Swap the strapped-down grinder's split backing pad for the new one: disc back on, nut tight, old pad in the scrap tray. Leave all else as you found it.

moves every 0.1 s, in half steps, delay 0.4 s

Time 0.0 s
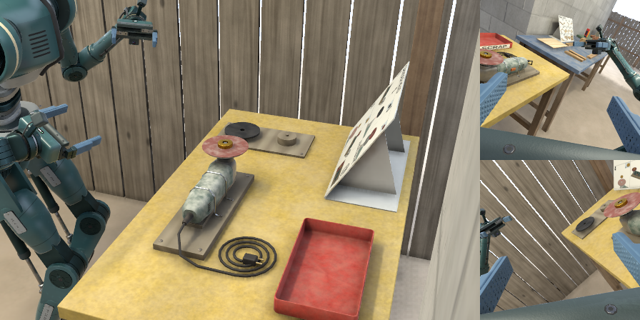C530 R409646549560507580572538442110e316673537 L421640674514508401402486485110e354681734

hold
R500506500 L500506500
R500518500e500518500 L500518500e500518500
R500536500e500536500 L500534500e500536500
R500548500e500544502 L500546500e498544498
R500550500e498542504 L500550500e494542496
R500544500e500540502 L500546500e496540498
R500538500e500540500 L500538500e502538502
R500534500e502540498 L500534500e504540504
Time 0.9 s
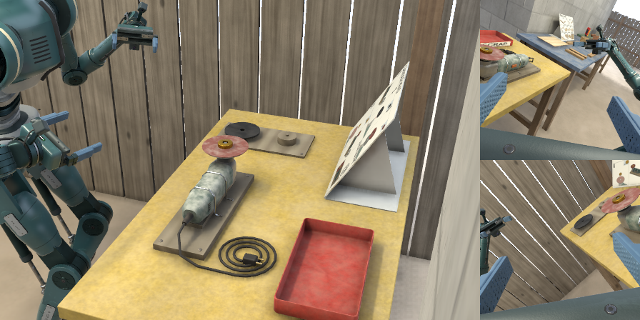C530 R409652549560507580572538442110e315676537 L421645674514508401402486485110e353685734

R500524500e502536494 L500524500e510536506
L500510500
R500502500
hold
hold
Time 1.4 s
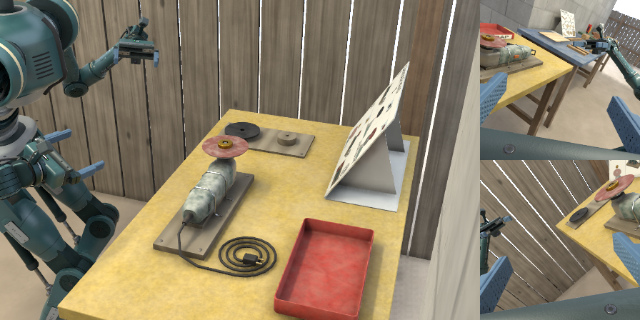C530 R409663549560507580572538442110e315688538 L420657674514508401402486485110e353696734

hold
B501500499
B504498492
B510495480
B517492468
B523489456
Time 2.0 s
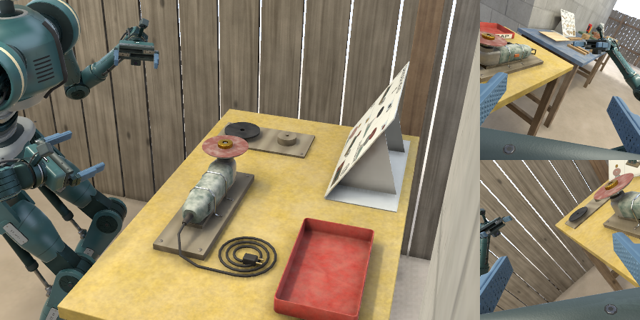C530 R409663549560507580572538442110e316690537 L420657674514508401402486485110e353699734

B527486446
B532483438
B535481432
B537480426
B538480424
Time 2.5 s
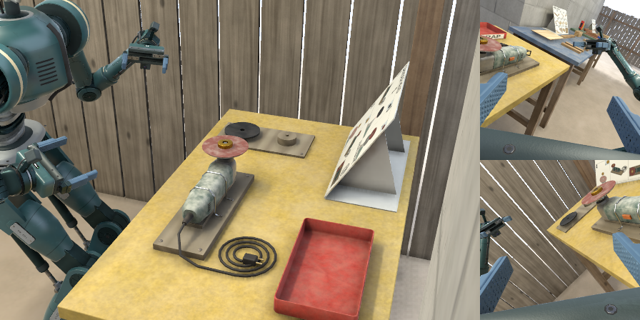C530 R407663539567507574567538436110e313690536 L430657662505508400401486494110e368699728

B538479424
B537479425
B536481429
B533483435
B529485443
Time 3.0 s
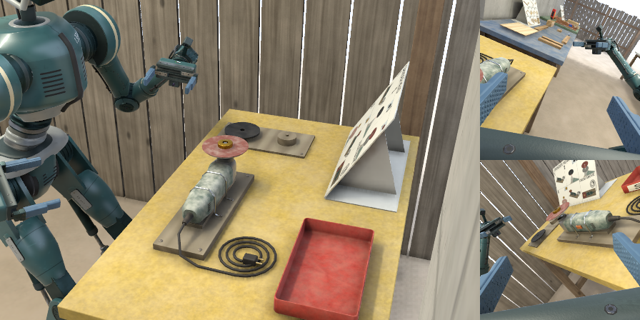C530 R396663511584507554548538421110e304690532 L450657624479508403403486520110e408699704

B524487452
B519490462
B513494473
B507497486
hold
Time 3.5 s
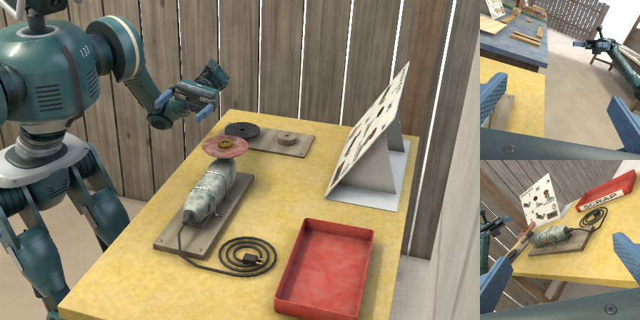C530 R379663487595507531526538411110e295690531 L460657583455508411411486544110e439699671

hold
hold
hold
hold
E502500
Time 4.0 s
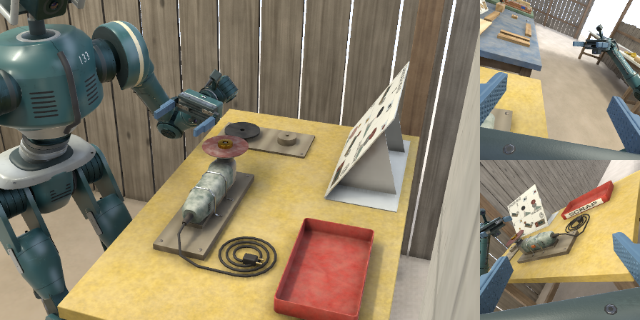C530 R371663480597507523518538409110e292690532 L460657569447508415415486551110e448699658

E519498
E548495
E579492
E599490
E598490
E576492
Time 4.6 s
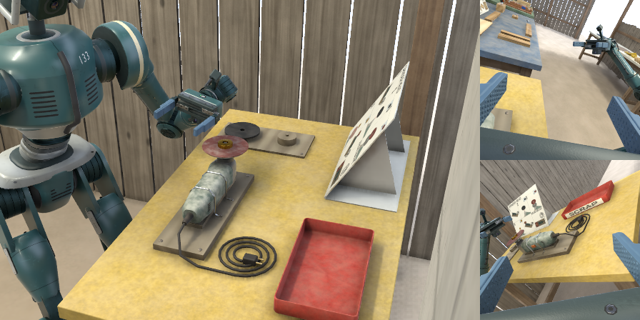C530 R371663480597507523518538409110e292690532 L460657569447508415415486551110e448699658

hold
hold
hold
hold
hold
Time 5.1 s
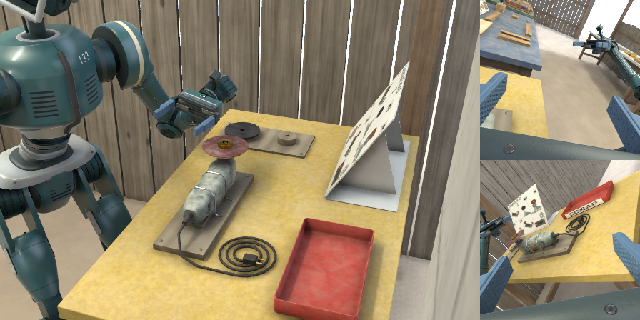C530 R371663480597507523518538409110e292690532 L460657569447508415415486551110e448699658

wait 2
Re488490500
Re467470499
Re451452498
Re449444496
Re453442495
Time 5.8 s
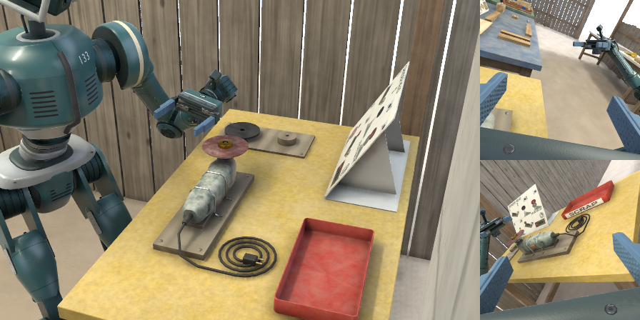C530 R371663480597507523518538409110e292690532 L460657569447508415415486551110e448699658

Re458442493
R498500498e462442492
R502502500500500500460e470446489 L500502500500500498460
R524512500506500501460e489472482 L506512497501502482460
R553522502514500502460 L511526492502504459460
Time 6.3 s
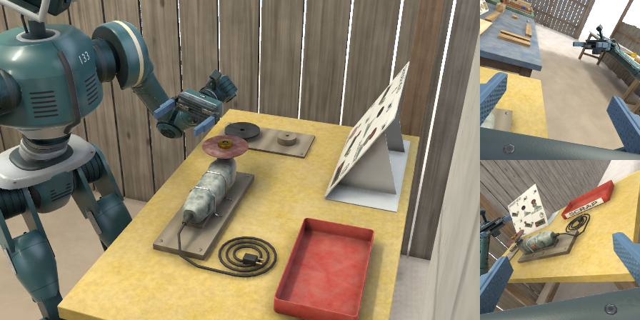C530 R371663481597507523519538409110e281678531 L460657569447508415415486551110e448699658

R582532503521500505460 L519538491503510441460
R603540510525500506460 L523546492503514431467
R612540518527500506460 L528546498504520426500
R612536527527502506460 L529542503507524428500
R609530535527502506460 L530538509507528430500
